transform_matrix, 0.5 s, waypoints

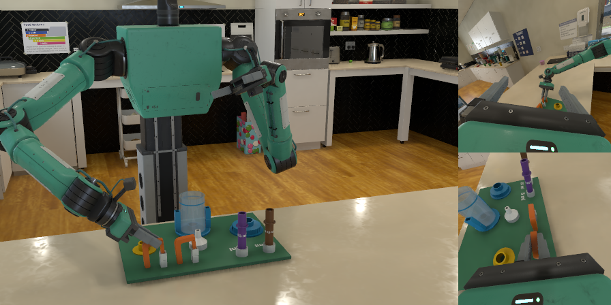R 670 -212 962, 6 77 -64, 100 -7 0, 13. L 489 58 1297, 52 -85 -7, -78 -45 -43, 110. Base. Camera 1792 -449 1515, -90 34 -28, 36 93 0
right matrix: 0.043 0.997 0.056 0.670 0.640 -0.071 0.765 -0.212 0.767 0.003 -0.641 0.962; gripper: 0.013
left matrix: -0.334 -0.783 0.525 0.489 -0.284 -0.447 -0.848 0.058 0.899 -0.432 -0.073 1.297; gripper: 0.110
base: 0.000 0.000 0.000

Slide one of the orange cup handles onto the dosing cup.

right matrix: 0.042 0.997 0.057 0.667 0.641 -0.071 0.765 -0.211 0.767 0.004 -0.642 1.000; gripper: 0.000
left matrix: -0.335 -0.783 0.525 0.489 -0.283 -0.448 -0.848 0.058 0.899 -0.433 -0.072 1.298
